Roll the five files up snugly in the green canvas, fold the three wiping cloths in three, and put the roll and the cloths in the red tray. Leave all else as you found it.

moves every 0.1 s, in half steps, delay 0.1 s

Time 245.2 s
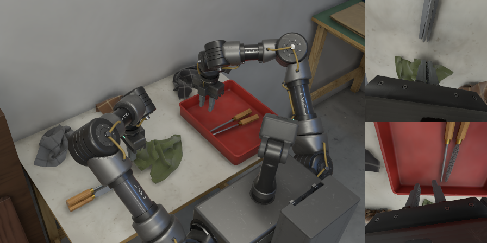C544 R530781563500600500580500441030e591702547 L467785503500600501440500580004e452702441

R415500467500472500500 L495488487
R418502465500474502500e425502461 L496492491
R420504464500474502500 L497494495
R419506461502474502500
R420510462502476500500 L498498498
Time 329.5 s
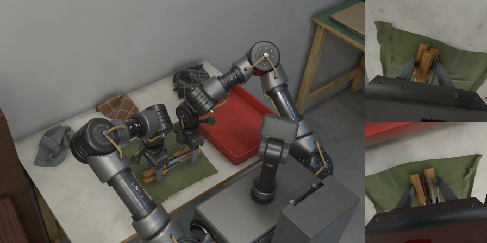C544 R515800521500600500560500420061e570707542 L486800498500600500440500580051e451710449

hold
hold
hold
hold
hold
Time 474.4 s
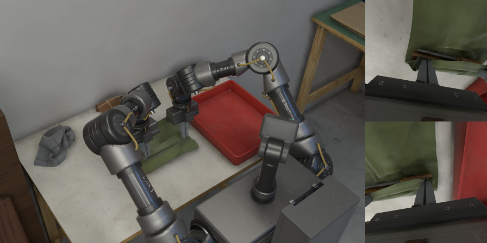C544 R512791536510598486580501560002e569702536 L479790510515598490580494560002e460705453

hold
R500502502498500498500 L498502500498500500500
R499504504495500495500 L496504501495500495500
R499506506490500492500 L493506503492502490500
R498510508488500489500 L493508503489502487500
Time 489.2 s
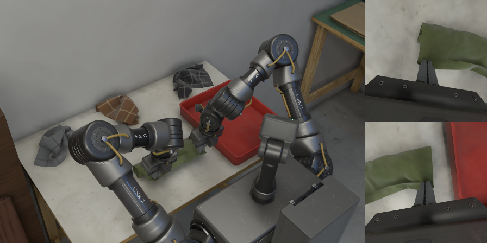C544 R526792520486597518580500560002e582699540 L487791489486597519580500560002e453701439

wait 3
R500496500 L500494500
R500490500502500500500e507488489 L500488500502500500500
R500482500503500503500 L500480502503500503500
R498476502507500506500 L500476502505500505500
R495476503507500506500 L499474506507500506500
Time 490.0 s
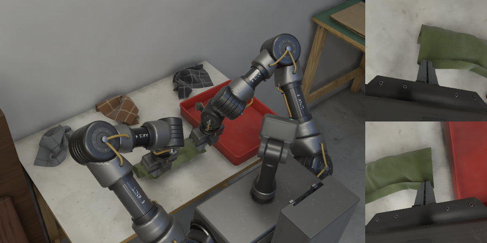C544 R526789520485597520580500560002e583698539 L487789489485597520580500560002e453700438

R495480505507500506500 L497478505507500506500
R495482505505500503500 L495482505505500503500
R497486505505500503514 L495488503505500503514
R501494504 L496492501
R503498505500500500530 L496496499502500500530
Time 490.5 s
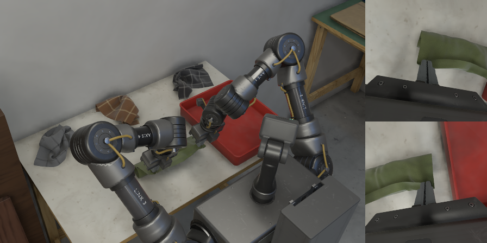C544 R525785521482595525580500560005e585695536 L486784490481595525580500560003e455697435

R507498506 L495498497500500500500
R507496506500500500508 L493496494498500500511
R507490506498506502500 L491490494498494498500e499494487
R505482505494512501504 L493484496497486493504e498494483
R505474507488522499500 L490478498496478489500e494496482
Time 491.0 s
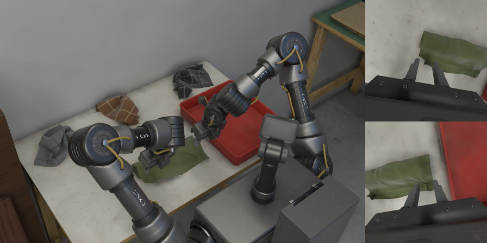C544 R526784522482595524582501558038e587694537 L485782489482595524578499562038e454696433

R504472511484528498500 L486474499495472487500e492500482
R503476513484534498500 L484476500495468487500e491500486
R501484513486536499504 L485486501495464487504e491504494
R500492510488536499500 L487494503497462487500e492506500
R498498510490536500500 L489498504498462489500
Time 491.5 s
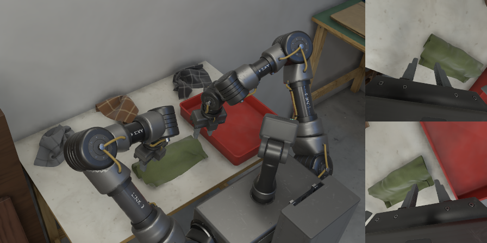C544 R527778525488598516594506533042e591694539 L481777489488598516558494581042e453696429

R498500510492538500500 L488500506498464491500
R498500510491538502500 L488500506498462491500
R497500512491538502500 L488502506498462491500
R497502512492538500505 L490502508500462492505
R495502511492538500500 L490502508500462492500
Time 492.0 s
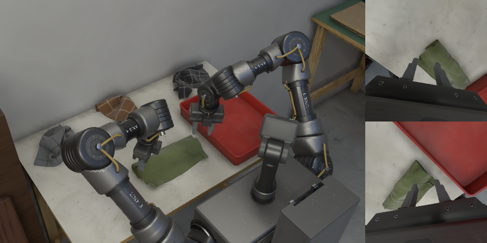C544 R526778528491599511600509500042e591697541 L478777491491599511528492596042e451698431

R494500509494538501503e495504503 L490500508500462492503e504498501
R494500509494538501500e496502501 L490500508497462493500e508494502
R496500509494538501500 L490500508497462493500
R495500511494540499500 L492502510497462493500
R493502511494538499500 L492504510497462495500e506500510
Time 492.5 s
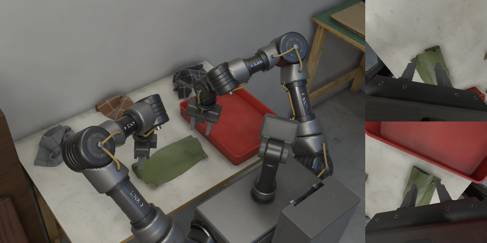C544 R525778530494600507594508466045e589698542 L476778493495600508493492599045e451699432

R492504508494538499500e491500496 L492506510497462495500e508498510
R492506506494538499505e492494490 L493506511497460495500
R490510506494538499500e487500495 L497512514497462495500
R486518507494538499500e483510504 L497518514497462495505
R488520508495536497497 L496518516497464495500
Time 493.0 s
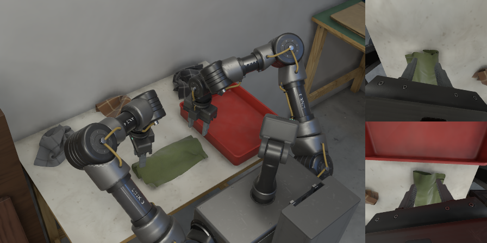C544 R523780532498600503577504436050e586699542 L474780496497600503460496592045e451700435

R490518506495532497500 L497518514497468497503
R493514503496524499500 L500514510497476497500
R494510501498516500500 L501510506498484498500
R496506501498510500500 L501506504500490498500
L500502502500496500500
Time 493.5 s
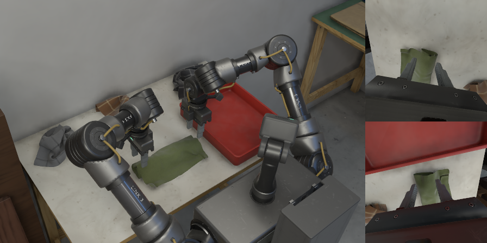C544 R520784534500600500561500421047e583702544 L474784499500600500440500580048e450704440

hold
hold
hold
hold
R495500495 L502500502
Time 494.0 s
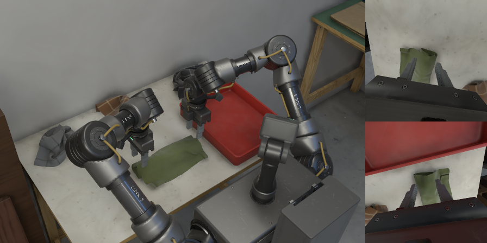C544 R520784534500600500560500420047e582703544 L474784499500600500440500580048e450704441

R488500489 L507500506500502500503
R481504483500502500500 L512502509
R476506478500504500503 L514506511500504500500
R472512477500504500500 L515512514500504500496
R472516477500504500500 L515516514500504500500
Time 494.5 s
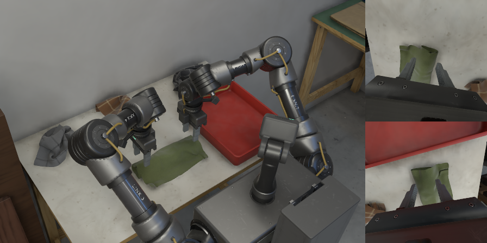C544 R516785530500600500558500419050e578703543 L476785501500600500441500581051e452704443

R476522480500502500496 L514520511
R480526481 L512524511
R485528486 L510528508
R490528492500500500506 L507528506
R493524496 L503524503
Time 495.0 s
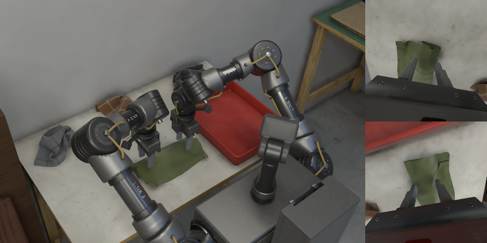C544 R511791526500600500558500418046e571707542 L479791504500600500442500582046e452707448

R497520497 L502518500
R498514498 L502512500
R500508500 L500508500
R500504500 L500504500
hold
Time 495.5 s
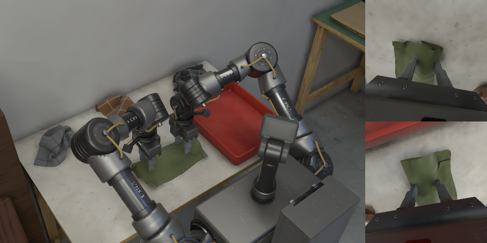C544 R510795525500600500557500418046e569709543 L480794504500600500442500582046e451710450

hold
hold
R502500500500500500497 L500502500500500500497
R500502500
hold
R500500500500500500497 L500500500500500500497
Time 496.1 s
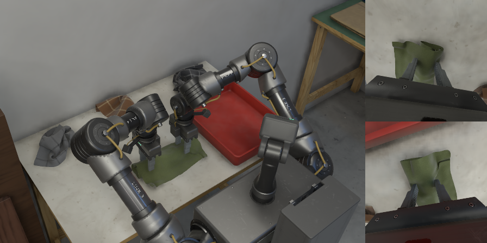C544 R510795525500600500557500418043e569710543 L480795504500600500442500582044e451710450

hold
R500500498500500500497 L500500500500500500497
hold
R500500500500500500497 L500500500500500500497
hold
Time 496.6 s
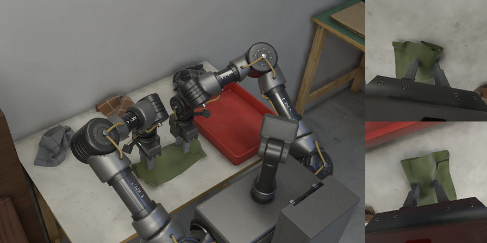C544 R510795525500600500557500418034e568710543 L480795504500600500442500582035e451710450

R502500500500500500497 L502500500500500500497
hold
R500500500500500500497 L500500498500500500497
R500500500500500500490
hold
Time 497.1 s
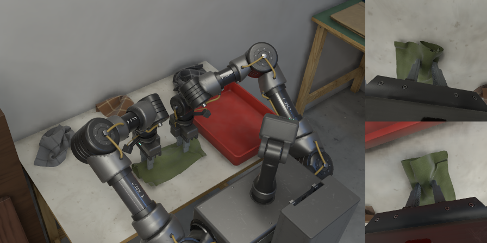C544 R510795525500600500557500418023e569710543 L480795504500600500442500582029e451710450

R500500500500500500509 L500500500
R500500500500500500505 L500500500500500500497
hold
hold
hold
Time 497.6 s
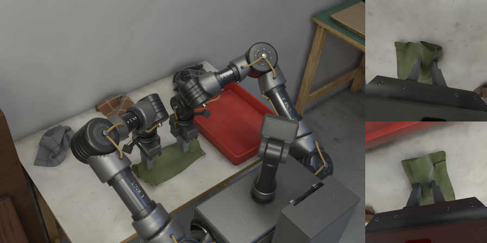C544 R510795525500600500557500418027e569710543 L480795504500600501442499582027e451710450

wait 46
R500500500500500500497 L500502500500500500497
hold
hold
R500500500500500500497 L500500500500500500497
hold
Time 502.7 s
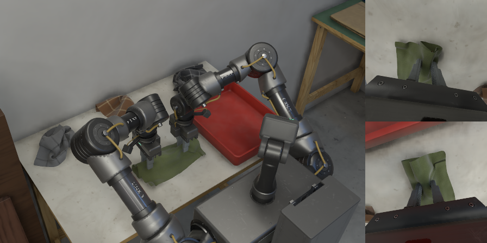C544 R510795525500600500557500418024e569710543 L480795504500600501442499582026e451710450

L500502500
R500500500500500500497 L500502500500502500497
hold
L500502500500500500497
hold
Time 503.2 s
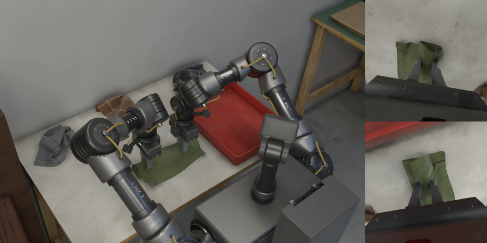C544 R510795525500600500558500418021e569710543 L480794504500600501443499582025e451710450

R500500500500500500497
hold
R500500500500500500497
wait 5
R500498500 L500500500
R500496500 L500498500
R500494500 L500496500500500500497
R500492500 L500494500500500500497e507490495
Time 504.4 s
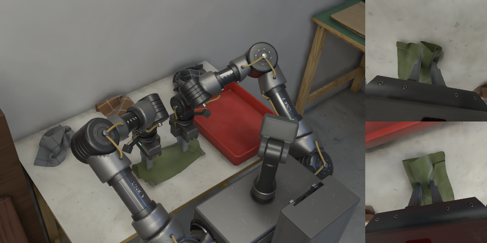C544 R510795525500600500558500418021e569709543 L480794504500600501442499582024e451710450

R500490500e504490493 L500490500e507488495
R500488500e504488493 L500488500500500500497
R500488500 L502488498
R500490500 L500490500
R500490500 L500490500
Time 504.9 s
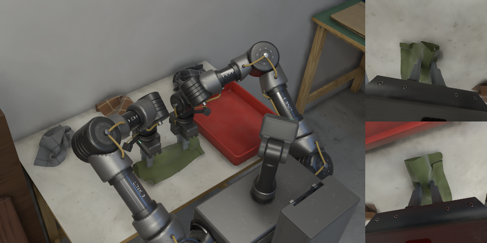C544 R510793525500600500558500418021e569708542 L480792504500600500442500582024e452708449

R500490498 L500490500
R500492498500502500497 L500492498
R500494500 L500494500
R500496500500500500500 L500496500
hold
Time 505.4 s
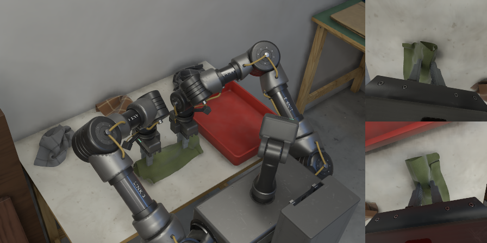C544 R510791525500600500557500418021e570707541 L480790504500600500442500582024e453707448

hold
hold
hold
hold
R500496500 L500496500
R500494500 L500492500
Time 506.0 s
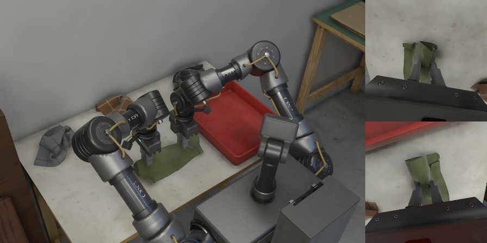C544 R510791525500600500557500418021e570707541 L480790504500600500442500582024e453707448

R500490500 L502488498
R500486498 L502486498
R500484498 L500486498
R500484498 L500486500
R500484500 L500486500
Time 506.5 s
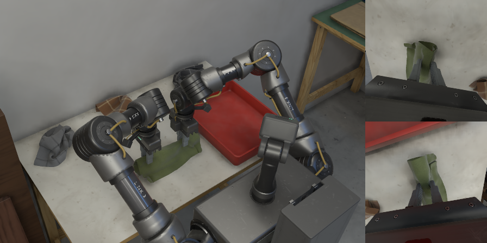C544 R510788525500600500557500418021e570705540 L480788504500600500442500582024e453706447

R500486500 L502486500
R500488500 L502486500
R500490500 L500488500
R500492500
hold
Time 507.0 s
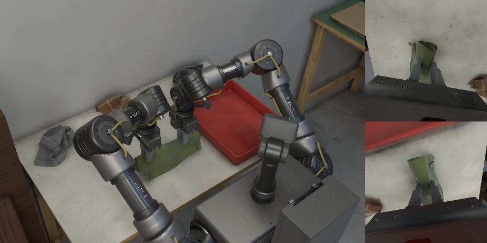C544 R510785525500600500557500418021e571704539 L480785504500600500442500582024e454704447

hold
hold
hold
hold
R500496500502500502500 L500496500502500502500
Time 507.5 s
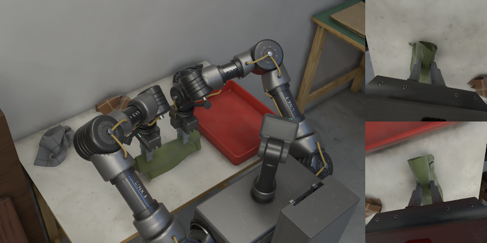C544 R510785525500600500557500418021e571704539 L480785504500600500442500582024e454704447

R500492500505500503500 L500492500505500503500
R500488500509500506500 L500488500509500506500
R500486500511500507500 L500484500511500507500
R500484502510500508500 L500484502510500508500
R497484503510500508500 L499484504512500509500
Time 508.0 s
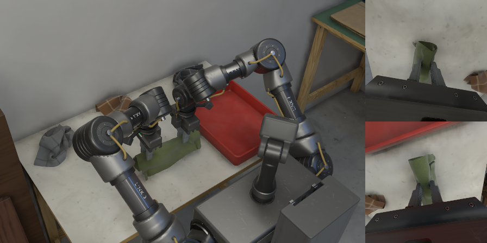C544 R510783525496600506557507418021e572702538 L479783504496600506443492582024e454703445

R497484503512500509500 L499486504512500509500
R498486502512500509500 L500486502512500509500
R500488500512500509500 L498488500510500508500
R500490500510500508500 L500488500510500508500
R500492502507502506500 L500490502509500506500
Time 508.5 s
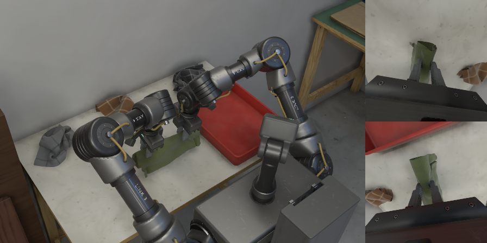C544 R509780526488598516556520420021e575699536 L479780505488598516444480580024e455700441

R500494500505500505500 L500494500505500503500
R500496500503500503500
hold
hold
hold
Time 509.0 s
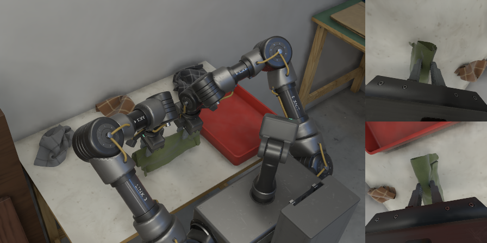C544 R509779526485597519556524420021e576698536 L479779505486597519444476579024e455699440

hold
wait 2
R500500502 L498500502502500502500
R497502505502500502500e499498496 L497504505503500503500
R494508507505500503500 L494508507505500503500
R494510507507500506500 L494510507505500505500
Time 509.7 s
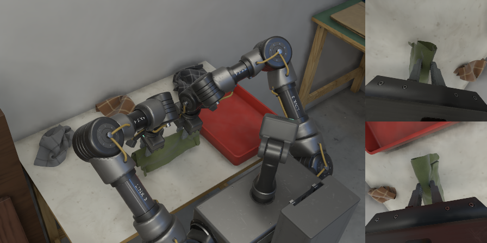C544 R509780527485597520555525421021e576698536 L478780506485597521444474579024e455699441

R497514503507500506500 L497514503507500506500
R502516498507500506500 L502516500507500506500
R506516493 L506514493507500504500e500498498
R509512488503500503500 L509510488505500503500
R512510484 L510506484
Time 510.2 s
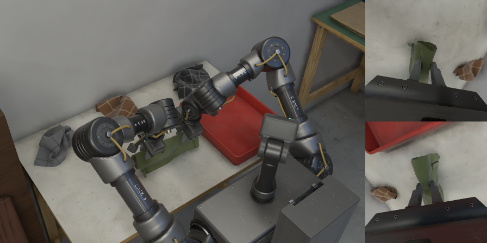C544 R509784527481595525554531422021e575699536 L478783506481595525446468578024e455700442

R512506484 L512506484
R512504484 L512504482
R514504483 L514504483
R514504483 L514502483
R514502483 L514502483
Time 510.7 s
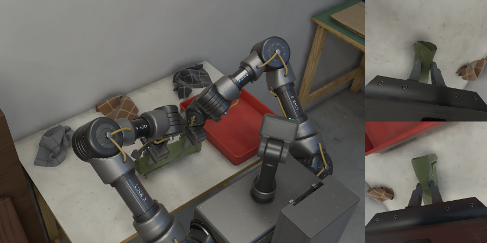C544 R512786523480595526554532422021e575699536 L481785502480594527446467577024e455700441

R512502482 L512502482
R512504482 L512504482498500500500
R512504482 L512504482
R514504483 L514504483
R514502483498500498500 L514502485
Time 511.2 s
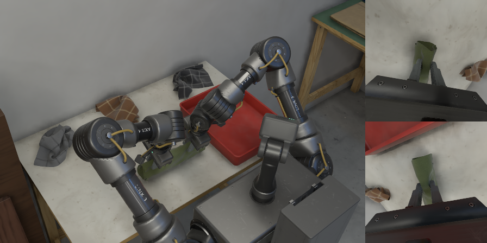C544 R515787519480595526554532422021e575698535 L484786497481595526446468578024e456699440

R512502484 L511502486498500498500
R509502488 L509502488
R506500491 L506502491
Re503496495
hold
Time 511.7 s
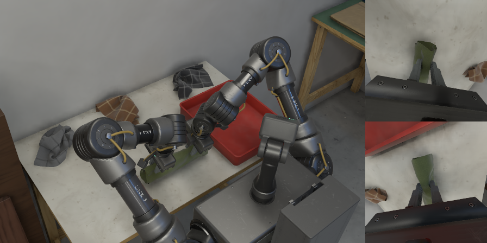C544 R517788516481595525554531422021e574698534 L487787495482595525446469578024e456699440

hold
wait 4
R503500497 L503498497
R506502493 L506500493
R508502490498500500500 L508502490498500500500
R509502486 L509502486
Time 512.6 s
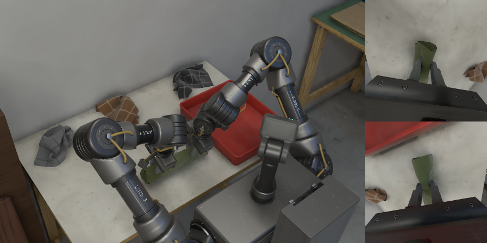C544 R518788515481595525554531422021e575697534 L487787494482595525445469578024e456699440

R512502484497500497500 L512504484497500497500
R512504484497500497500 L512504484497500497500
R512504484495500497500 L512504484497500497500e504496499
R512504484495500495500 L514504485495500497500e505496497
R514504485495500495500 L514506485493500494500e500498498
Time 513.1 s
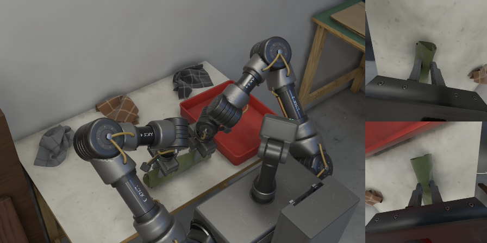C544 R520789512483596522555528421021e575697534 L490789490483596523445472579024e456698440

R512504484493500494500 L512506484493500494500e496502499
R510504484491500494500 L510506484493500494500
R512506484491500494500 L512506484491500494500
R511506486491500494500 L511506486492500492500
R511506486489500493500 L511506488490500492500
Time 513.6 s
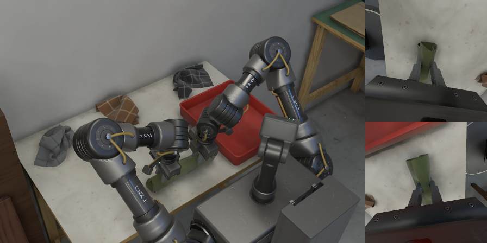C544 R523791508488598516556520420021e574698535 L493790486488598516444479580024e456699440

R509506488488500491500 L508506490490500492500
R506506491488500491500 L508506490488500491500
R506506493490500492500 L506506491490500492500
R504504493491500494500 L505504495491500494500
R503504495493500494500 L503504495493500496500
